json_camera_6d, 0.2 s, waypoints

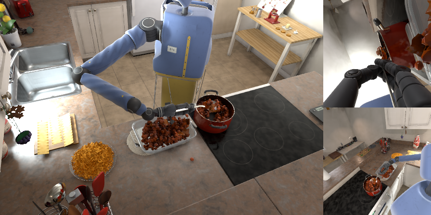R 177 -3 1324, 96 -16 23, -16 36 92, 0, tips 0 4 173, 15 2 177, -15 5 178. Base. Camera 1093, 4 -70 -71
{"arm": {"position": [0.177, -0.003, 1.324], "rotation": [0.227, 0.919, -0.324, -0.162, 0.363, 0.917], "gripper": 0.000, "thumb": [0.000, 0.004, 0.173], "index": [0.015, 0.002, 0.177], "middle": [-0.015, 0.005, 0.178]}, "base": [0.000, 0.000, 0.000]}

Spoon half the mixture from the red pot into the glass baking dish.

{"arm": {"position": [0.168, -0.014, 1.316], "rotation": [0.224, 0.920, -0.322, -0.056, 0.342, 0.938], "gripper": 0.000, "thumb": [0.000, 0.020, 0.162], "index": [0.015, -0.016, 0.168], "middle": [-0.015, -0.012, 0.168]}, "base": [0.000, 0.000, 0.000]}
